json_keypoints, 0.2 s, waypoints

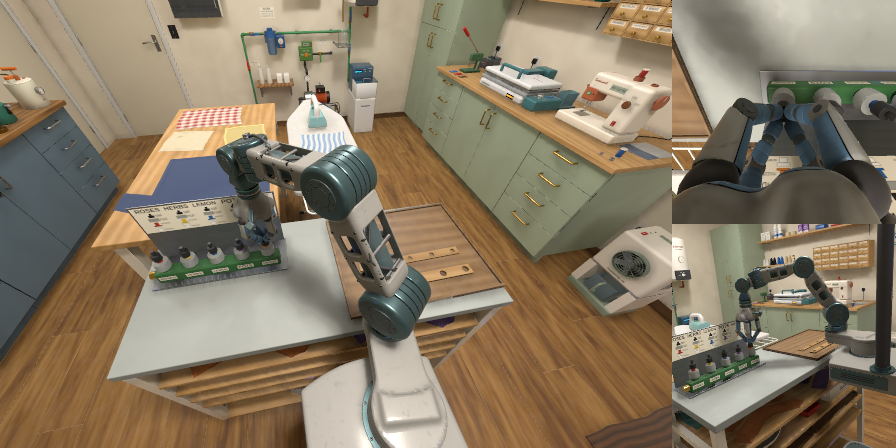R 553 248 147, 0 0 -100, 73 69 1, 10, tips 0 -15 157, 14 0 158, 0 14 157, -15 0 158. Base. Head -13 46. Camera 19 145 704, 68 -16 -72, -23 -97 0
{"arm": {"points": [553.0, 247.5, 267.4, 542.6, 237.8, 147.3, 564.3, 258.3, 147.5], "thumb": [0.0, -14.7, 157.5], "index": [13.8, 0.0, 158.2], "middle": [0.0, 14.2, 157.2], "ring": [-15.2, 0.0, 158.0]}, "base": [0.0, 0.0, 0.000], "head": [-0.228, 0.799]}

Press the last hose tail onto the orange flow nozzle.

{"arm": {"points": [549.3, 244.5, 282.3, 536.9, 232.9, 162.2, 562.5, 257.1, 162.3], "thumb": [0.0, -15.8, 157.5], "index": [16.8, 0.0, 157.3], "middle": [0.0, 16.1, 157.2], "ring": [-16.2, 0.0, 157.0]}, "base": [-0.1, 0.0, 0.000]}
